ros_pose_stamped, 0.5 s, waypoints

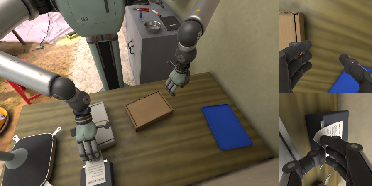R 695 -114 105, 72 -1 -69, 69 -1 72, 0, tips 0 -6 142, 23 0 145, 0 6 147, -23 3 145. L 482 345 141, 0 13 -99, -23 97 12, 50, tips 0 35 145, 23 -33 147, 0 -33 147, -23 -33 147. Base. Camera 814 38 674, -54 16 -82, 25 97 2
right_pose: {position: {x: 0.6945, y: -0.1139, z: 0.1051}, orientation: {x: 0.655, y: 0.645, z: 0.277, w: 0.280}}
right_gripper: {position: 0.0000}
right_thumb: {thumb_x: 0.0000, thumb_y: -0.0062, thumb_z: 0.1420}
right_index: {index_x: 0.0230, index_y: -0.0002, index_z: 0.1445}
right_middle: {middle_x: 0.0000, middle_y: 0.0063, middle_z: 0.1472}
right_ring: {ring_x: -0.0230, ring_y: 0.0034, ring_z: 0.1450}
left_pose: {position: {x: 0.4823, y: 0.3446, z: 0.1414}, orientation: {x: -0.114, y: 0.991, z: 0.064, w: 0.008}}
left_gripper: {position: 0.0503}
left_thumb: {thumb_x: 0.0000, thumb_y: 0.0351, thumb_z: 0.1452}
left_index: {index_x: 0.0230, index_y: -0.0334, index_z: 0.1468}
left_middle: {middle_x: 0.0000, middle_y: -0.0329, middle_z: 0.1466}
left_ring: {ring_x: -0.0230, ring_y: -0.0332, ring_z: 0.1470}
base: {forward: 0.0000, left: 0.0000, turn_left: 0.000}

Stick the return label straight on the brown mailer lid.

right_pose: {position: {x: 0.6459, y: -0.1133, z: 0.1576}, orientation: {x: 0.601, y: 0.594, z: 0.375, w: 0.381}}
right_thumb: {thumb_x: 0.0000, thumb_y: 0.0002, thumb_z: 0.1398}
right_index: {index_x: 0.0230, index_y: -0.0039, index_z: 0.1428}
right_middle: {middle_x: 0.0000, middle_y: -0.0067, middle_z: 0.1412}
right_ring: {ring_x: -0.0230, ring_y: -0.0008, ring_z: 0.1432}
left_pose: {position: {x: 0.4826, y: 0.3442, z: 0.1412}, orientation: {x: -0.114, y: 0.991, z: 0.064, w: 0.008}}
left_thumb: {thumb_x: 0.0000, thumb_y: 0.0352, thumb_z: 0.1450}
left_index: {index_x: 0.0230, index_y: -0.0332, index_z: 0.1468}
left_middle: {middle_x: 0.0000, middle_y: -0.0332, middle_z: 0.1467}
left_ring: {ring_x: -0.0230, ring_y: -0.0328, ring_z: 0.1469}
